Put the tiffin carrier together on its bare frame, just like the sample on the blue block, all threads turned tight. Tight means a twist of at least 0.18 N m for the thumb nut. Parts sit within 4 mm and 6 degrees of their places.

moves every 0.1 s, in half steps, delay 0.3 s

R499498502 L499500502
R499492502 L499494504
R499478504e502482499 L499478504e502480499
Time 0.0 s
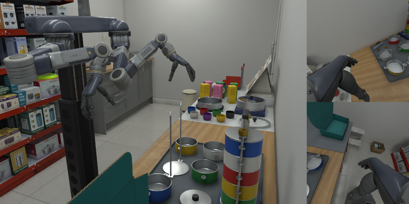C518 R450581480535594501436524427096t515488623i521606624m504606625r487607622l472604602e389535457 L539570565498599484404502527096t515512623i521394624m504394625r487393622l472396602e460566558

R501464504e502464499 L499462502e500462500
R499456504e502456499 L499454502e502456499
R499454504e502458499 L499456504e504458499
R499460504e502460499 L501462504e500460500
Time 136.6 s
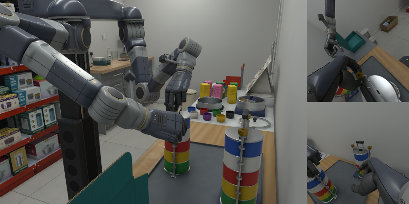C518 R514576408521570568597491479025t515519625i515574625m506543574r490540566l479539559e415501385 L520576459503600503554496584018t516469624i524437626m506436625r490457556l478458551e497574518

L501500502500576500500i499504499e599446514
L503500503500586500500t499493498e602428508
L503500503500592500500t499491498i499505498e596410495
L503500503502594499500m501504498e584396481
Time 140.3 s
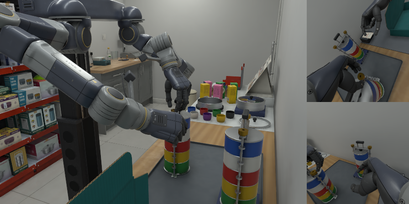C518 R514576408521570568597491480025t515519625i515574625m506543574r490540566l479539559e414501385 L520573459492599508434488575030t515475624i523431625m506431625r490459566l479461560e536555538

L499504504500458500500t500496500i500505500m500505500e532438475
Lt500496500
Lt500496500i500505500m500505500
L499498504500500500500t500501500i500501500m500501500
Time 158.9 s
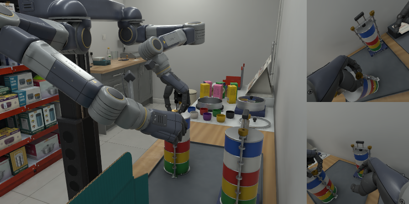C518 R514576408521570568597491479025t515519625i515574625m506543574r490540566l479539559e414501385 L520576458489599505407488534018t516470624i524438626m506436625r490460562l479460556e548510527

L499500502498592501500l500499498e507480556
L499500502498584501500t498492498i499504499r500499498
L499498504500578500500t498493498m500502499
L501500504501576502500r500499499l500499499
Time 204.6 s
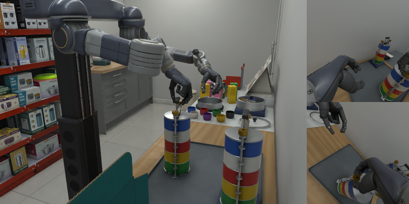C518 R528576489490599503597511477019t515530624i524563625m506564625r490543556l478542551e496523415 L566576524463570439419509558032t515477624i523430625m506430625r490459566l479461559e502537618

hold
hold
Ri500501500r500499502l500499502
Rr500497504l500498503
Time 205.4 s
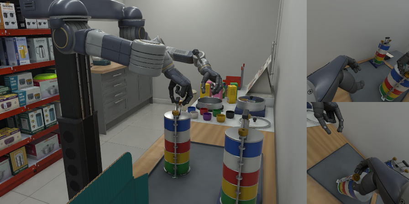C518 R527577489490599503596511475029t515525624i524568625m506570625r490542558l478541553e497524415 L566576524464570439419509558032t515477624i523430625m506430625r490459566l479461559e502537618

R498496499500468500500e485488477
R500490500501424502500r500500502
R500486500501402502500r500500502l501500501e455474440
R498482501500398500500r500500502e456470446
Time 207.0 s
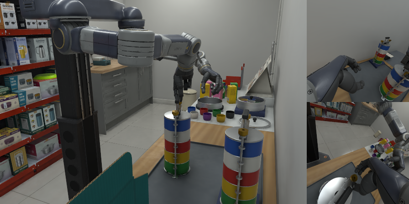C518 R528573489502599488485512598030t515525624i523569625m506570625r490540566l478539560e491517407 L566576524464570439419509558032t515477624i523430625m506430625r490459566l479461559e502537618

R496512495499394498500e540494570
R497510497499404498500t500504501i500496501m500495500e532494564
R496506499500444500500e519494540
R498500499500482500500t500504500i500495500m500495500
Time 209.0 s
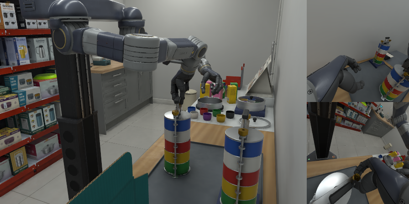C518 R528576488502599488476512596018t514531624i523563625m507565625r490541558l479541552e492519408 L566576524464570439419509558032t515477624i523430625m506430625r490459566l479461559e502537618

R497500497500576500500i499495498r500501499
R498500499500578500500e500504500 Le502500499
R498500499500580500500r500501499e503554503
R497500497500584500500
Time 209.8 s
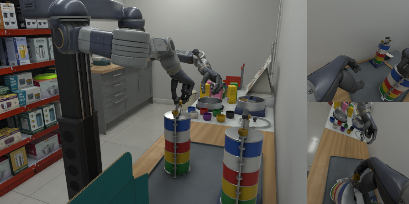C518 R528576489490599494586512549018t515531624i523563625m507564625r490543556l478542551e487516403 L566576524464570439419509558032t515477624i523430625m506430625r490459566l479461559e502537618

R497500497498554501500t500502500i500499500m500499500
Rt500499500i500501500m500501500
Rt500498500i500503500m500503500
Rt500497500i500504500m500504500
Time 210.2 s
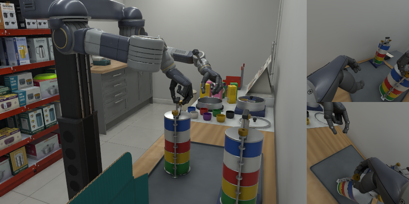C518 R528576489489599503597512479018t515531624i524563625m507564625r490543556l478542551e497520415 L566576524464570439419509558032t515477624i523430625m506430625r490459566l479461559e502537618

Rt500497500
Ri499502500
Rt500498500r500500501
Rt500498500i500501500r500498503l500498504
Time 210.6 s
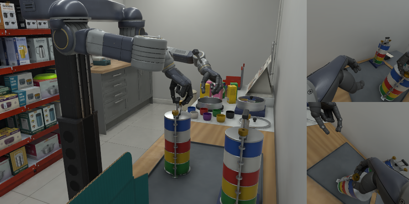C518 R528576488489599503595512472024t515528624i524566625m507567625r490543556l478542551e498521416 L566576524464570439419509558032t515477624i523430625m506430625r490459566l479461559e502537618

Rr500498506l500499503
Rr500499504l501498506
Rl501499504
Rr500500502l501499504
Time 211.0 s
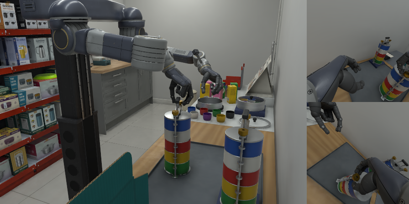C518 R528577489488599503595512472028t515526624i523568625m507569625r490542557l478541552e498521416 L566576524464570439419509558032t515477624i523430625m506430625r490459566l479461559e502537618

Ri500501500l500500502
Rr500500502l500500502
R498498499499486498500r500500502
R498492501501446498500r500500502
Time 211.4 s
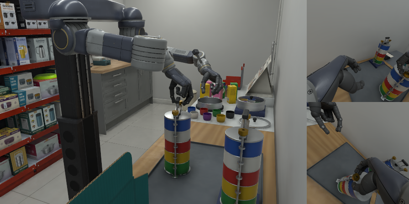C518 R528576488488599503595512472029t515525624i524569625m507569625r490541562l479539558e498520416 L566576524464570439419509558032t515477624i523430625m506430625r490459566l479461559e502537618

R498486501502412499500r500500502e454480438
R498484501502400499500e450476439
R497486503502400499500e458462451
R497490505502408499500e474432472 Le502496499
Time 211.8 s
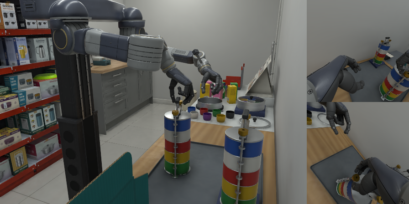C518 R528576489489599500599511499030t515525624i524570625m507569625r490541565l479539559e495520412 L566576524463570439419509558032t515477624i523430625m506430625r490459566l479461559e502537618

R499494504502416499500e487434489
R499498504502420499500
R501498502502422499500
R498498499502422499500e508530506
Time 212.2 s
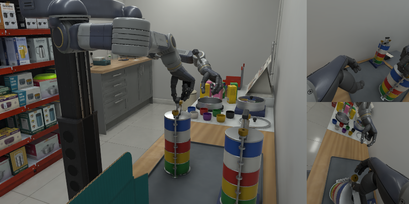C518 R528573489491599492575512566030t515525624i524570625m507569625r490541565l479539559e487509402 L566576524464570439419509558032t515477624i523430625m506430625r490459566l479461559e502537618

R495498497500414500500e520526519
R496498499500404500500
R494500500500398500500e539534545
R495500495500396500500e543514552
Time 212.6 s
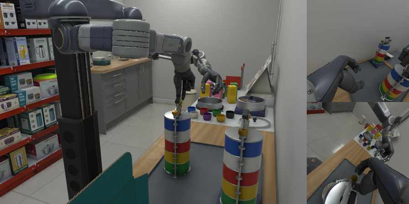C518 R529573489497599489524511596030t515525624i524570625m507569625r490541565l479539559e487510402 L566576524464570439419509558032t515477624i523430625m506430625r490459566l479461559e502537618

R496504495501394498500
R495510495502394499500e546508568
R495514495500394500500e545494575
R496514495499394498500t500501500m500499500e538492572
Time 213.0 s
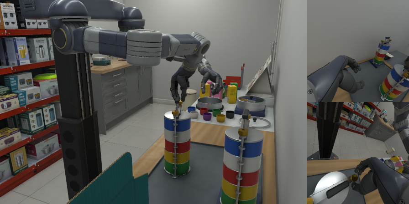C518 R529573489505599490449511585030t515525624i524570625m507569625r490541565l479539559e495516411 L566576524464570439419509558032t515477624i523430625m506430625r490459566l479461559e502537618

R497508497499422498500t500505500i500496500m500495500e528494557
R496502499498466501500
Ri500496500m500495500
R497500497t500501500m500499500
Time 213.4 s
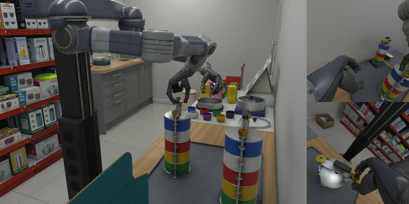C518 R528576489510599497403511524029t515525624i524569625m507569625r490541565l479539559e504516426 L566576524463570439419509558032t515477624i523430625m506430625r490459566l479461559e502537618

Rt501508498i499497499m499496498r500500499l500500499
Rt501515496i499494498m499493497r500500497l501500497
Rt501510497i499497499m499495498
Rt501510497i500496499m500494498r500500497
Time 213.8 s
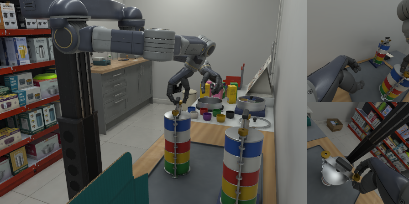C518 R528576489510599497402510516022t515529624i524565625m507565626r490541565l479539559e505516429 L566576524464570439419509558032t515477624i523430625m506430625r490459566l479461559e502537618

R498498499501528498500r500500497l501500497
R498498499501572498500e479510454
R498500499500600500500r500500497
R498500499500606500500r500501497l500500498e458510431
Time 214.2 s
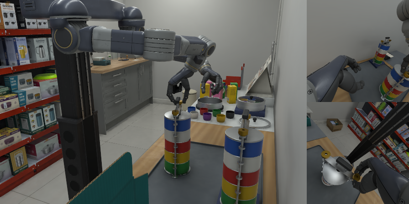C518 R528576489510599497402511519019t515531624i523564625m506564625r490541562l479539557e505516429 L566576524464570439419509558032t515477624i523430625m506430625r490459566l479461559e502537618

R498498501500606500500t500511497i499496499m500493497l500500498
R498498501499606498500t501512496i499495499m500492497r500501498e451496435
R500500500501606498500t501513496r499501498l500501499e453478440
R499500498502604499500t500508498i499497499m499495498l500501499
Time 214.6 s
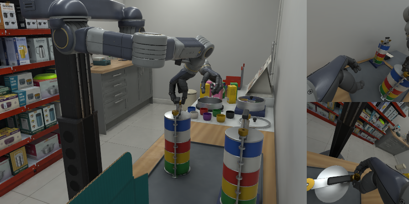C518 R528577488506599490441511580019t515531624i524564625m506565625r490541559l479539554e498518416 L566576524464570439419509558032t515477624i523430625m506430625r490459566l479461559e502537618

R498498499500596500500m499494498e474444472
R498500499500584500500t501510497r500501499l500501499
R499500498500576500500t501508498m500494498e496440501
R498500499500574500500t501510497m500493498l500501499e501470504
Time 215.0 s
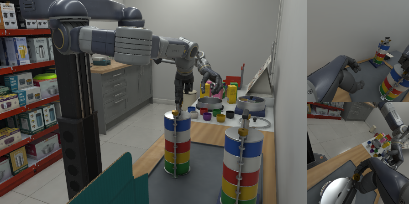C518 R528577488498599489516511598019t515531624i523564625m506565625r490542557l479540552e488515404 L566576524464570439419509558032t515477624i523430625m506430625r490459566l479461559e502537618

R498500499500574500500t501508498m500494498e501522498
R497500497500574500500e504564501 Le502500499
R497500497500584500500t501509497e514588515
R499500496500598500500t501511497i500496499m500493497
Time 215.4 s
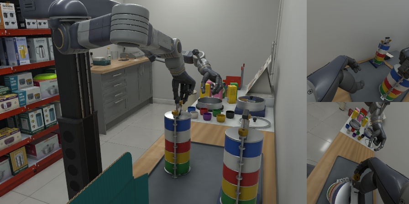C518 R528577489492599492568512573019t515531624i523564625m506565625r490543556l478541551e487503402 L566576524464570439419509558032t515477624i523430625m506430625r490459566l479461559e502537618

R499500498500606500500t501513496i499495499m500492497
R498500499498606499500t501512497
R498500499498574499500t500505499i499498500m500497499
R497498497498532501500t500499500i500501500m500501500
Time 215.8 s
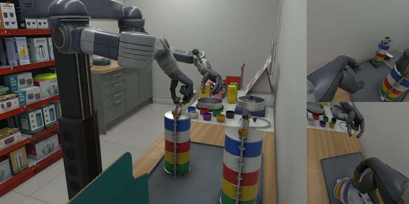C518 R528577488489599499598511514018t515531624i524564625m506564625r490543556l478541551e490518406 L566576524464570439419509558032t515477624i523430625m506430625r490459566l479461559e502537618

Rt500499500i500503500m500502500
R496500495500500500500t501497500i500504500m500503500
hold
hold
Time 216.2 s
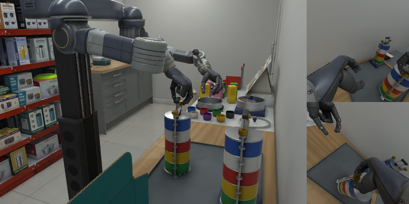C518 R528577489490599503595511470021t514529624i523564625m507565625r490543556l478541551e498522417 L566576524464570439419509558032t515477624i523430625m506430625r490459566l479461559e502537618

Rt500499500i500499500m500502500r500500501l500500501
Rt500498500i501500500r500500503l500499503
Ri501501500r500499503
R496498499t500498500r500498507l501498506
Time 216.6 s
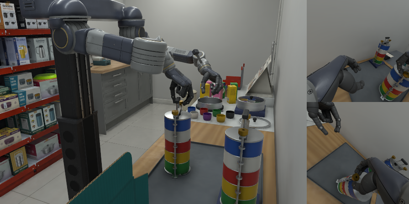C518 R528577488490599504595511470026t515527624i523568625m507568625r490543556l478541551e498522417 L566576524464570439419509558032t515477624i523430625m506430625r490459566l479461559e502537618

Rr500499504l501500504
Rr500500504
R498500499500498500500i500501500r500500502l500500502e501490496
R498496501500468500500r500500502e487484476
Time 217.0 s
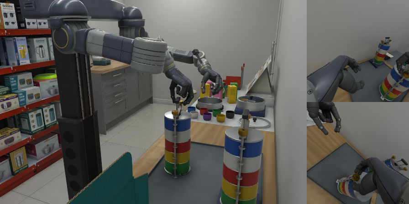C518 R528577489490599503595511470029t515525624i524568625m507569625r490541561l478540556e498522417 L566576524464570439419509558032t515477624i523430625m506430625r490459566l479461559e502537618

R498490501500424500500
R498484501500402500500r500500502l501500501e451480435
R496484501500398500500r500499501e456468446
R497486503502402499500r500499501l501500501e465468462
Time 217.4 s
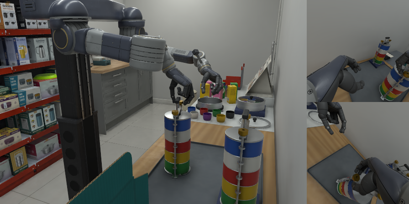C518 R529576489489599501599511488030t515525624i524569625m507569625r490541564l478540558e497520415 L566576524464570439419509558032t515477624i523430625m506430625r490459566l479461559e502537618

R499492504502410499500e475488476
R499498504502414499500e487502489
R499500502502416499500
R498498501502416499500
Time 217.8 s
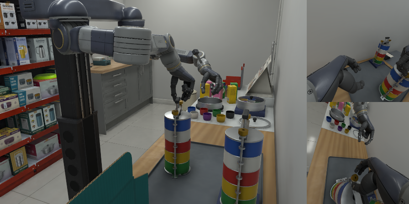C518 R528573489491599492580512559030t515525624i524569625m507569625r490540566l479539559e488514403 L566576524464570439419509558032t515477624i523430625m506430625r490459566l479461559e502537618

R496498499500410500500
R496498499500402500500e527528532
R496500499500398500500
R495500495500396500500e543508552
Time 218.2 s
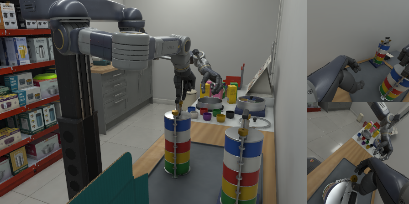C518 R529573490497599489528512595030t515525624i524569625m507569625r490540566l479539560e487517402 L566576524464570439419509558032t515477624i523430625m506430625r490459566l479461559e502537618

R494504493500394500500
R495510495500392500500e547488566
R495514497500394500500e546476570
R497512497501394498500e540482570
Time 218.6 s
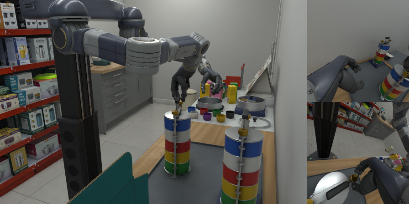C518 R529573489505599490452512587030t515525624i524569625m507569625r490540566l479539560e494522411 L566576524463570439419509558032t515477624i523430625m506430625r490459566l479461559e502537618

R495508497502418499500t500504500i500496500m500495500e527492555
R495502497500462500500
R497500497
Rt500503500i500496500m500497500
